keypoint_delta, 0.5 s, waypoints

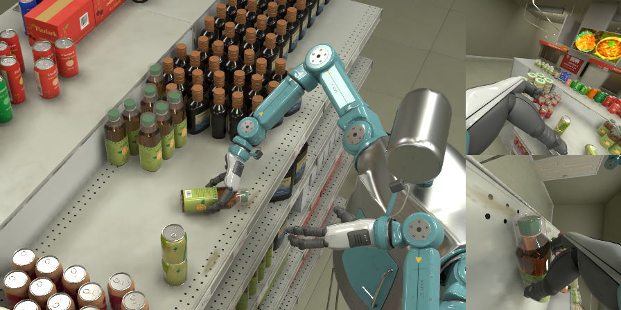R -30 1503 1433, -70 71 -10, 13 -1 -99, 76, tips 15 2 125, 21 94 126, 4 94 125. L 190 1090 975, -47 48 74, 84 0 54, 96, tips 15 12 123, 21 -106 124, 4 -106 125. Camera 1541, 1 68 73, 100 -2 0

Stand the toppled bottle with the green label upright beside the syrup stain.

R497512498498497507499499498t499497500i500500500m500500500 L501500499500500501500500501
